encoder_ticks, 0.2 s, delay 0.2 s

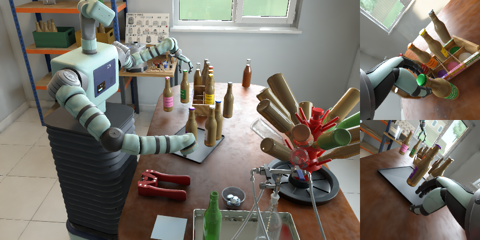R joints 60 31 -56 61 135 -74 -45, 508 -41 97, -20 24 -95, 4 97 24, 30, tips 12 18 104, 20 61 105, 5 61 106. L joints -24 54 53 103 93 -92 24, 275 646 221, 0 0 -100, -94 -34 0, 42, tips 12 -12 105, 20 -66 105, 6 -66 105. Torso joints 266. Base. Camera 845 -1116 899, -28 82 -49, 95 32 0
2728,2406,1407,2748,3586,1204,1540,30,12,18,104,20,61,105,5,61,106,1779,2664,2650,3215,3106,1006,2317,42,12,-12,105,20,-66,105,6,-66,105,266,0,0,2048

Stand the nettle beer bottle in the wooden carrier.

2728,2406,1407,2748,3587,1204,1540,30,12,18,104,20,60,105,5,60,105,1783,2653,2643,3212,3094,1015,2305,28,12,-18,105,20,-58,105,6,-58,105,266,0,0,2048
